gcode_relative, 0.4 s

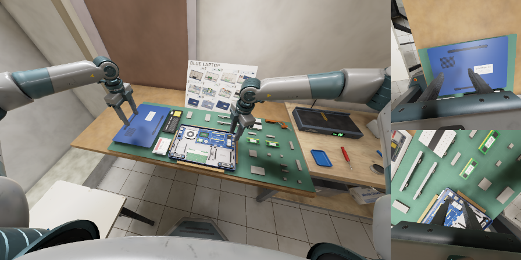R 563 -160 78, 1 0 -100, -94 -34 -1, 42. L 606 382 119, 0 0 -100, 99 -15 0, 76. Base. Camera 134 7 600, 65 5 -76, 8 -100 0

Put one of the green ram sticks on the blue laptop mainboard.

T1 G91 G1 X3.1 Y-25.3 Z8.0 A0.1 B-0.1 C16.0 S53.9
